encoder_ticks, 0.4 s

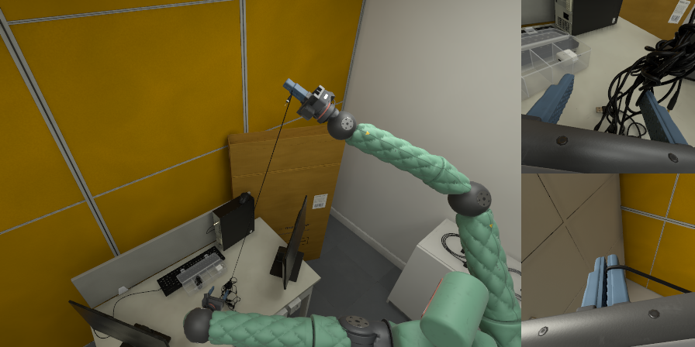R joints 139 -14 -73 59 -6 -12 20, 472 558 1360, 15 84 52, 49 40 -78, 2. L joints 52 96 -116 87 70 50 16, 457 869 124, 95 -14 -29, -14 -99 2, 77. Torso joints 826. Camera -384 524 1702, 77 11 -63, 14 -99 1
3635,1892,1217,2717,1976,1912,2279,2,2635,3136,732,3037,2844,2616,2230,77,826

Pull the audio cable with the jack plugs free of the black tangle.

3633,1894,1228,2714,1967,1914,2276,0,2636,3135,732,3039,2851,2602,2213,77,826
